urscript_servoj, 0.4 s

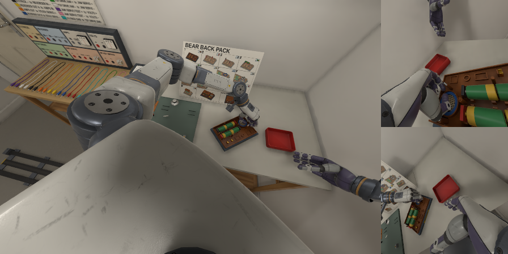R joints 50 60 -66 104 -78 47 -119, 489 -140 146, -35 84 -41, 80 4 -61, 96, tips 15 -12 123, 21 106 124, 4 106 125, -13 107 122, -28 104 102. L joints 67 38 -95 78 -61 36 118, 568 101 25, 2 -15 -99, -23 96 -15, 1, tips 18 -35 106, 19 -59 108, 6 -43 70, -10 -40 62, -22 -40 56. Torso joints 758. Base. Head 47 60. Camera 95 49 632, 33 36 -87, 74 -68 0
servoj([0.8649, 1.0513, -1.1551, 1.8181, -1.3701, 0.8130, -2.0765]) # right
rq_move(0) # right
set_thumb([0.015, -0.012, 0.123]) # right
set_index([0.021, 0.106, 0.124]) # right
set_middle([0.004, 0.106, 0.125]) # right
set_ring([-0.013, 0.107, 0.122]) # right
set_little([-0.028, 0.104, 0.102]) # right
servoj([1.1692, 0.6707, -1.6581, 1.3576, -1.0599, 0.6228, 2.0573]) # left
rq_move(252) # left
set_thumb([0.018, -0.035, 0.106]) # left
set_index([0.019, -0.059, 0.108]) # left
set_middle([0.006, -0.043, 0.070]) # left
set_ring([-0.010, -0.040, 0.062]) # left
set_little([-0.022, -0.040, 0.056]) # left
set_torso([0.758])
set_base([0.000, 0.000, 0.0000])
set_head([0.8264, 1.0553])

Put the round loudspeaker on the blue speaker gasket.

servoj([1.2336, 0.7010, -1.6737, 1.4231, -1.0769, 0.6371, 2.1295]) # left
set_middle([0.006, -0.043, 0.074]) # left
set_ring([-0.010, -0.040, 0.065]) # left
set_little([-0.021, -0.039, 0.059]) # left
set_base([0.000, 0.000, 0.0004])
